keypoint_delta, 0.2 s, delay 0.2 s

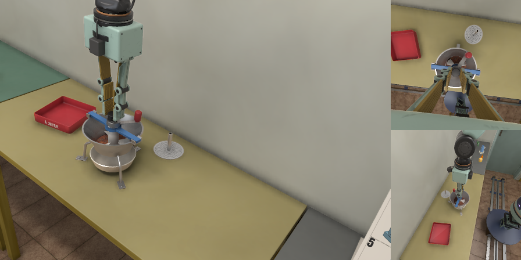R -156 520 842, 0 100 0, 80 0 -59, 27. Camera 714, 7 55 83, 99 -12 0

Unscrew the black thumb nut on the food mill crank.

R500495499490500507511500491
